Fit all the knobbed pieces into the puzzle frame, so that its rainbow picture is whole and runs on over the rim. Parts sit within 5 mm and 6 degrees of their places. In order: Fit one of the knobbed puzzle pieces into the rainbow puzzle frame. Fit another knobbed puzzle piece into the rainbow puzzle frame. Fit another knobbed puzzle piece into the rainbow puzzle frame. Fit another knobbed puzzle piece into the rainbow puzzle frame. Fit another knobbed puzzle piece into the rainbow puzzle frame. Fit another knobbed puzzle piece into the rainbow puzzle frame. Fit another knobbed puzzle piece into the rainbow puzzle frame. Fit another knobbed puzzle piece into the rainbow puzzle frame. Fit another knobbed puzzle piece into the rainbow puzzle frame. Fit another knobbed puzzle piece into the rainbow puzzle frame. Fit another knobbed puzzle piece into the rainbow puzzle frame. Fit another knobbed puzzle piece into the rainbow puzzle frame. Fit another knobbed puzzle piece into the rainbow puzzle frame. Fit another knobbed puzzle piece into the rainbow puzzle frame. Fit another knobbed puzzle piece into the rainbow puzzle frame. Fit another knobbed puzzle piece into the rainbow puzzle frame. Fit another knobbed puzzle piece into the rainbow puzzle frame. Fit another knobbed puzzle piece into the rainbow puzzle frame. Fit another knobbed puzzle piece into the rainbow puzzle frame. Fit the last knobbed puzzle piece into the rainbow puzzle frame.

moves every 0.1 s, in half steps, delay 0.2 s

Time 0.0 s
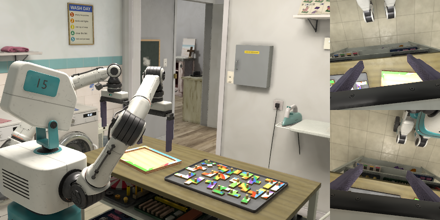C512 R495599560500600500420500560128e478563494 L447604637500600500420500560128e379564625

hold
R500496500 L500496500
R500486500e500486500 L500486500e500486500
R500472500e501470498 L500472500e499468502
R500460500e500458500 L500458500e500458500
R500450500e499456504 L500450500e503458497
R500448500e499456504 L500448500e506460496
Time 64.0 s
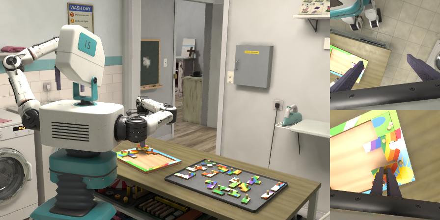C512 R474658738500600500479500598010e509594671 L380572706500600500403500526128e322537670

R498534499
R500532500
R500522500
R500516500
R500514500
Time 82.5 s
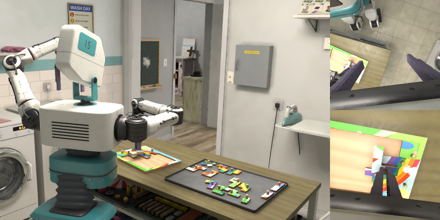C512 R468658724500600500434500575009e517594667 L380572706500600500403500526128e322537670

R500534500
R500524500
R500516500
R500512500
R499508502
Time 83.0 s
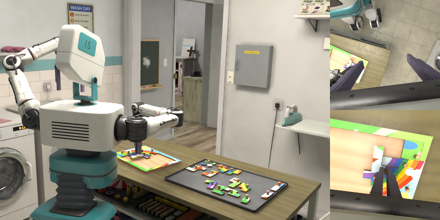C512 R468664724500600500434500575009e517598667 L380572706500600500403500526128e322537670

hold
hold
hold
R500502500500500500517
hold
hold
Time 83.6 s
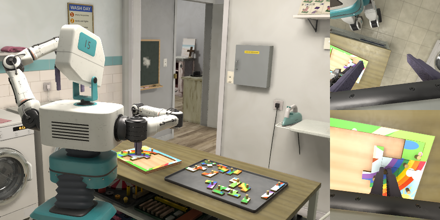C512 R468666724500600500434500575009e517598667 L380572706500600500403500526128e322537670

hold
R500494500
R501474498
R507454492
R530452469500502500500
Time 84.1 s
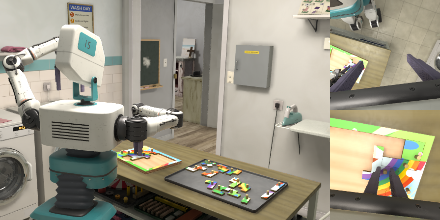C512 R468665724500600500434500575026e517598667 L380572706500600500403500526128e322537670

R555462443500504500500
R570478429500506500500
R573488426500506500500
R573496426497506501500
R574500424497506501500
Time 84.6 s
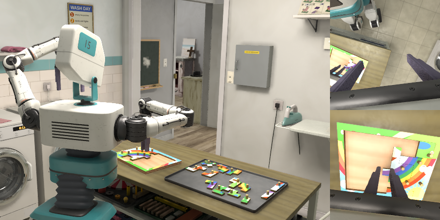C512 R481655711500600501436499577026e529594657 L380572706500600500403500526128e322537670

R574502424498506499500
R574502424498506499500
R573502426498506499500
R573500426498506499500
R574500424498506499500
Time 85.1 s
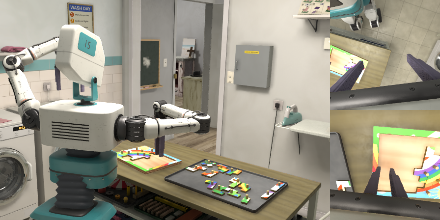C512 R501655691500600501441499581026e546595634 L380572706500600500403500526128e322537670

R574500424498506499500
R573500426498506499500
R573502426498506499500
R573502426498506499500
R573500426498506499500
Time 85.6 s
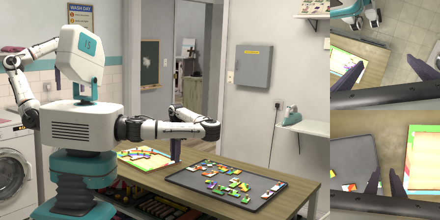C512 R521655670500600501446499584026e553594605 L380572706500600500403500526128e322537670

R573500426498506499500
R573500426498506499500e478498411
R573500426500506500500e472504415 Le502496494
R573500426500506500500
R573502426498506499500
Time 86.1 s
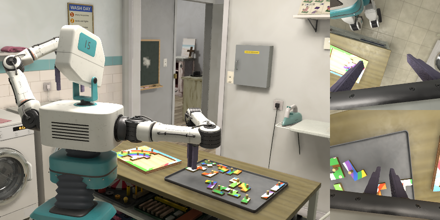C512 R541655649500600500450500587026e549593577 L379572706500600500403500526128e322537670

R574502424498508499500
R573500426498508499500
R574500424498506499500e472502456
R574502424499506497500e474504464
R572506428499506497500e476500469
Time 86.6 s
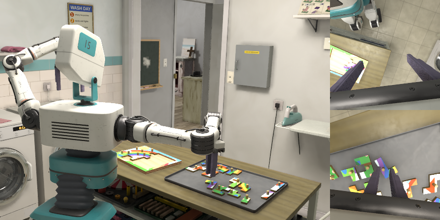C512 R562656629499600500456500590026e540593558 L379572706500600500403500526128e322537670

R565512436500506500500e483500478
R554516446500504500500e490502487
R536520463499502497500
R522522479499502497500
R511514489
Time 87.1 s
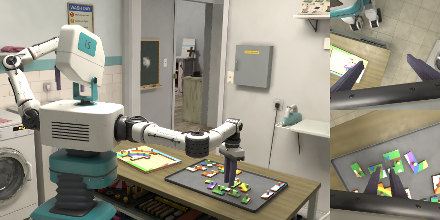C512 R579659611499600500460499592026e534593551 L380572706500600500403500526128e322537670

R503506497
hold
hold
R498516499
R498530499
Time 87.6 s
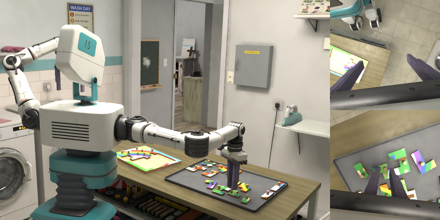C512 R581661609500600500461500592026e534593550 L380572706500600500403500526128e322536670

R500526500
R500514500
R500506500
R500502500
hold
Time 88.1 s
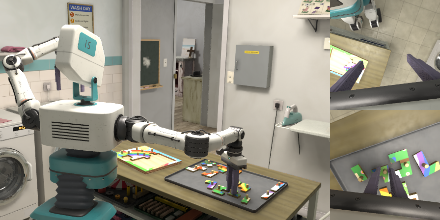C512 R581666609500600500461500592026e534593550 L380572706500600500403500526128e322536670

R500500500500500500474
hold
hold
hold
hold
hold
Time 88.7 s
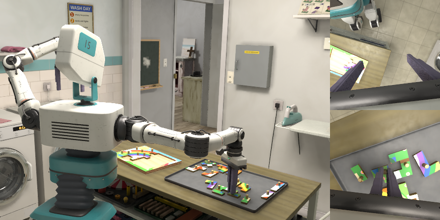C512 R581666609500600500461500592010e534593550 L380572706500600500403500526128e322536670

R500496500
R500476500
R494454504500502500500
R475442520500510500500e503502503
R454442540500518500500e505504509
R438460557499524502500e513500516
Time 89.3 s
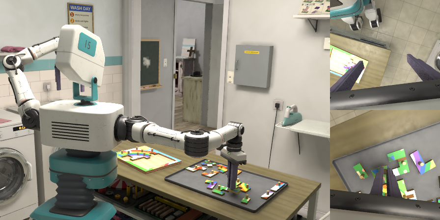C512 R580660610500600500463500593010e533593550 L380572706500600500403500526128e322536670

R426480565499528502500e519500523
R422494570499530502500e522502526
R422498570502530501500
R420500569502532501500
R420500569501532503500
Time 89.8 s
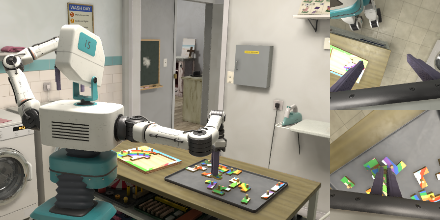C512 R561652626500600499486501599010e537593555 L380572706500600500403500526128e322536670

R420500569501530503500
R422502570502532501500
R422500570502532501500
R420500569499532502500
R421500567499532502500
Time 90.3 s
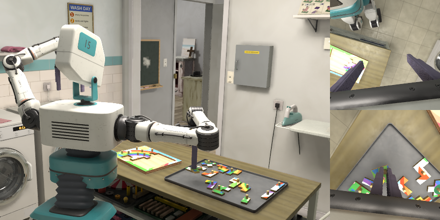C512 R539652645501600500516500599010e546592569 L380572706500600500403500526128e322536670

R423500568502530501500
R423500568502530501500
R422500570502532501500
R422500570502532501500e498500611
R422500570502532501500e489496612
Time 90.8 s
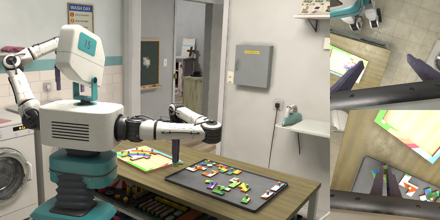C512 R517652664500600499544501590010e553594596 L380572706500600500403500526128e322536670

R420500569502532501500e482498609
R421500567502532501500e473500605
R423498568502530501500e463498602
R423500568500530500500e458498599
R422500570500530500500e447496593
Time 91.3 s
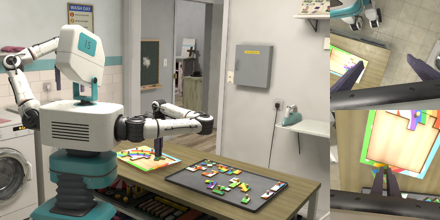C512 R496652683500600500568500573010e548594627 L380572706500600500403500526128e322537670

R422500570502532501500
R421500567502532501500
R421500567502530501500
R422502570502530501500
R425506569502530501500
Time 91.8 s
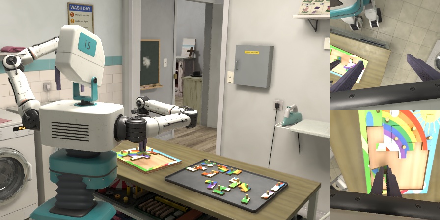C512 R474652702500600499587501550010e533593653 L380572706500600500403500526128e322537670

R432510561502526501500
R443516550504522501500
R460522536504516501500
R477524521502510501500
R492516510
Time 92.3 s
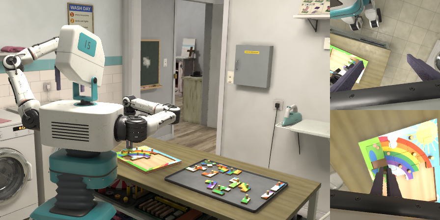C512 R455655719500600500596500527010e513594669 L379572706500600500403500526128e322537670

hold
hold
hold
R499516497500498500500
R500532496
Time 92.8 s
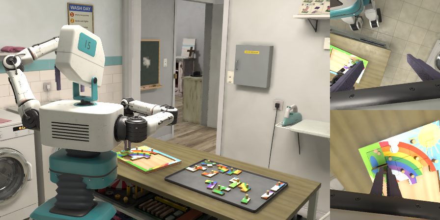C512 R454658720499600500597500524010e510595671 L380572706500600500403500526128e322537670

R501532496
R501524498
R500518500
R500514500
hold
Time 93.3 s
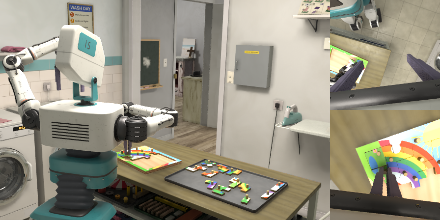C512 R454664720499600500597500525010e511598670 L380572706500600500403500526128e322537670

R500502500
hold
hold
R500502500500500500516
hold
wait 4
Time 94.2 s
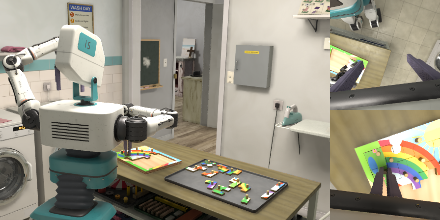C512 R454666720500600500597500525018e511599670 L380572706500600500403500526128e322537670

R500486500
R503462499
R522450487
R556456469
R581470455
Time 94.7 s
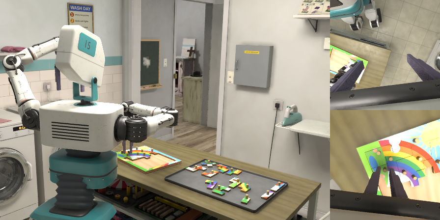C512 R454661719500600500597500525026e511597670 L379572706500600500403500526128e322537670

R590484448
R591494446
R591498446
R590500448
R590502448
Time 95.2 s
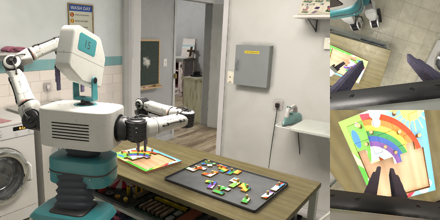C512 R477655706499600501597500525026e530595657 L380572706500600500403500526128e322537670

R593502447e553494418
R593502447
R590500448498502499500
R590500448
R592500449
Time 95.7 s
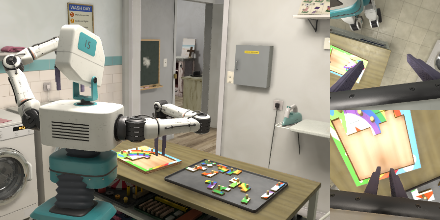C512 R502655692499600501597501525026e546594634 L380572706500600500403500526128e322536670

R593502447
R591500446
R590500448
R590500448
R592502449
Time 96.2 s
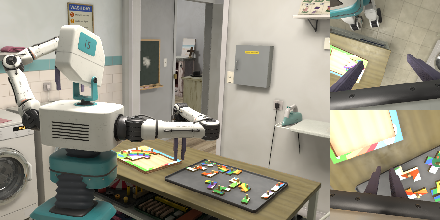C512 R527655677499600500597501524026e552595609 L380572706500600500403500526128e322536670

R592500449
R592500449501502498500
R590500448
R590500448
R592500449
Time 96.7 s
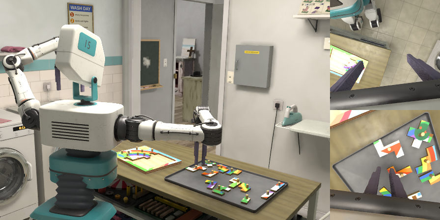C512 R553655663499600501597500523026e552594589 L380572706500600500403500526128e322536670

R592502449
R591502446
R591504446e496504483
R584508452e499506491
R575514457498502499500e501502498
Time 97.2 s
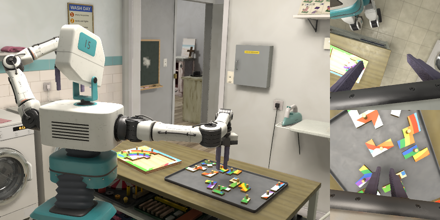C512 R578655648499600501597501523026e549592579 L380572706500600500403500526128e322536670

R558518467e502500501
R536524480499500497500
R519520490
R508510497
hold
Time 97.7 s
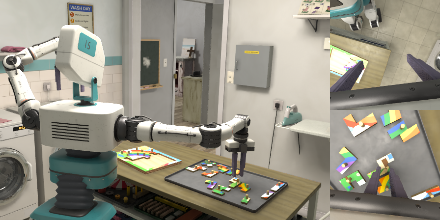C512 R594660639499600500597501523026e549593579 L380572706500600500403500526128e322537670

hold
R499516497
R497530497
R499528497
R500516500
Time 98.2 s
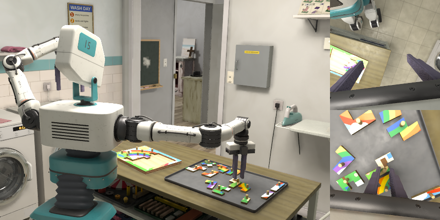C512 R594663639500600500597500523026e549593579 L379572706500600500403500526128e322537670

R500506500
hold
R500500500500500500474
hold
hold
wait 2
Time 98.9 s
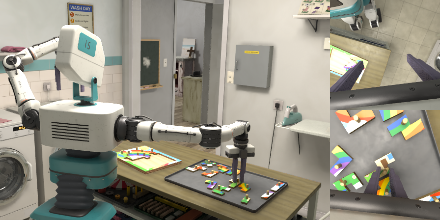C512 R594666639500600500597500523026e549593578 L380572706500600500403500526128e322537670

hold
R500496500
R500476500
R495452502500502500500
R471442512500512500500
R445442525500520500500
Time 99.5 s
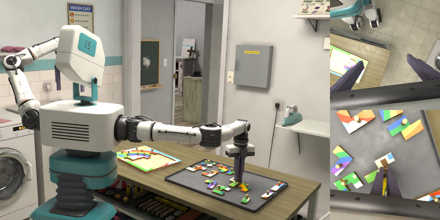C512 R594664639500600500597500523009e549593578 L380572706500600500403500526128e322537670

R423460536500528500500
R410480541499534502500
R405494544499536502500
R404498545501536503500
R406500546501536503500
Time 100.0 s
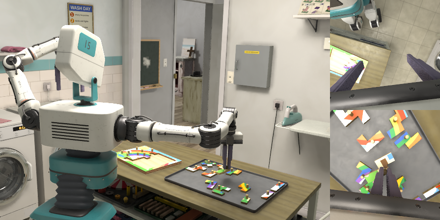C512 R578652646501600500600499502009e549593577 L379572706500600500403500526128e322537670

R406500546499536502500
R404500545499536502500
R405500544502536501500
R405500544502536501500
R405500544499536502500e508500559 Le499500502
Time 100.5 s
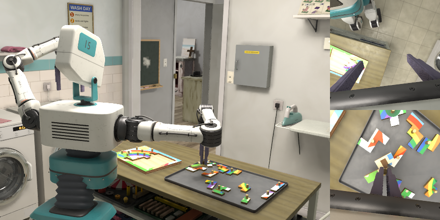C512 R552652658500600500595499468009e551593584 L380572706500600500403500526128e322537670

R407500544499536502500e507496568
R406500546502536501500e503498572
R405502544500536500500e500502580
R407500544499536502500e494500586
R407500544501536503500e488500588
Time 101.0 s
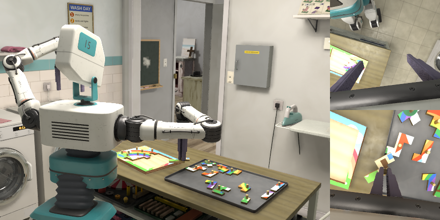C512 R525652671501600500579500439009e553594601 L379572706500600500403500526128e322537670

R405500544502536501500e481500589
R405500544500536500500e475500595
R406498546499536502500e466496594
R406500546501538503500
R405500544502538501500
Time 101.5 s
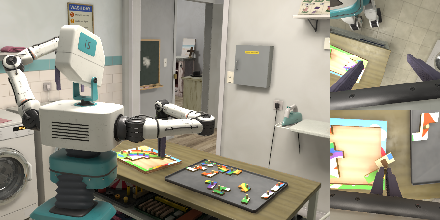C512 R499652683501600500554499416009e548594627 L380572706500600500403500526128e322537670

R405502544502536501500
R407506544502534501500
R417512540500532500500
R431516533500526500500
R452520522502518501500
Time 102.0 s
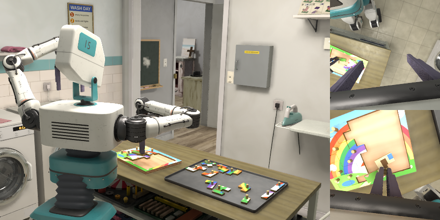C512 R473653695500600500523500403009e534593652 L380572706500600500403500526128e322537670

R471522512502510501500
R489514506501504503500
hold
R500500500
hold
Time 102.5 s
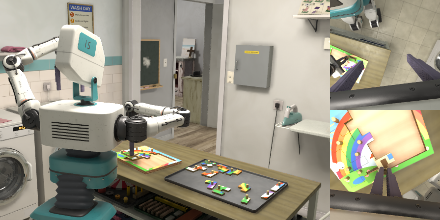C512 R461657700500600500508500400009e525595661 L380572706500600500403500526128e322537670

R500504500
R500518500
R501534498
R501532498
R500522500
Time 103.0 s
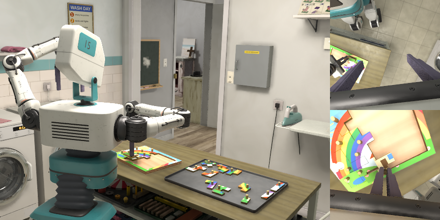C512 R461659700500600500508500400009e525596661 L379572706500600500403500526128e322537670

R497516501500502500500
R499514502
R499508502
hold
hold
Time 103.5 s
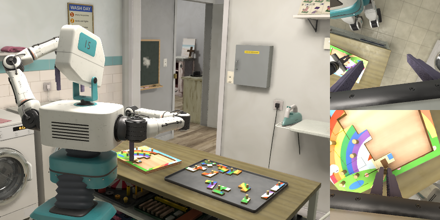C512 R461666700500600500507500400009e525599661 L379572706500600500403500526128e322537670

hold
R500502500500500500517
hold
hold
hold
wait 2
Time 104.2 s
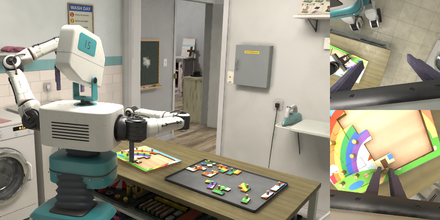C512 R461666700500600500507500400026e525600661 L379572706500600500403500526128e322537670

R500488500
R502464501
R524452494
R561456488500504500500e544472461
R587470481500508500500
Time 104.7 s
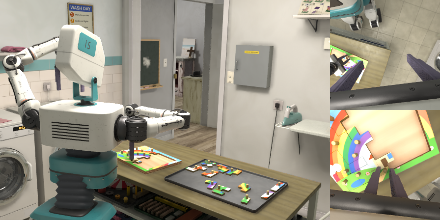C512 R462661701500600500507500400026e525598661 L379572706500600500403500526128e322537670

R597484479500508500500
R600494478500508500500
R600498478498508499500
R600500478498508499500
R601500480501508498500
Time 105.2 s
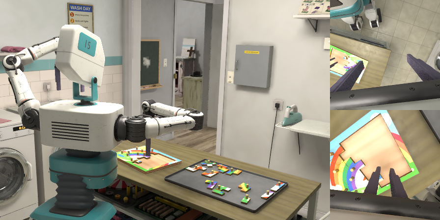C512 R486655695499600500500500400026e539594645 L380572706500600500403500526128e322537670

R601500480501508498500
R600502478498508499500
R600502478498508499500
R600500478499508497500
R601500480501508498500
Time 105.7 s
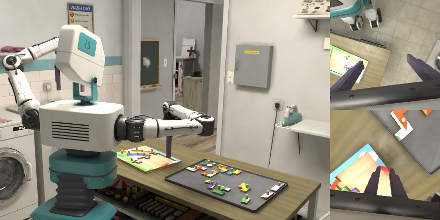C512 R514655689499600500492500400026e549595625 L380572706500600500403500526128e322537670

R601500480501508498500
R600500478500508500500
R600500478500508500500
R599502479499508497500
R599502479499508497500e503494477
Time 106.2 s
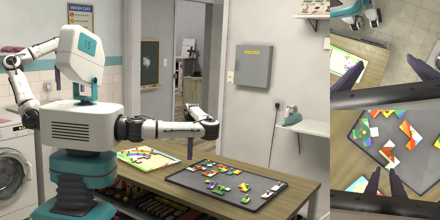C512 R542655683499600500485500401026e552595610 L380572706500600500403500526128e322537670

R601500480501508498500e502494484
R601500478501508498500e502498490
R600502478501508498500e503500499
R599504479501508498500e501500507
R594508482501508498500e501500513
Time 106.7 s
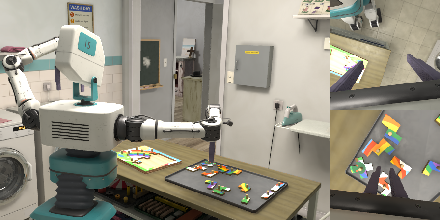C512 R570656677500600500477500403026e553594605 L379572706500600500403500526128e322537670

R582514483501508498500e500502517
R563520489e501502520
R540524492499502497500
R519520497499502497500
R506510500
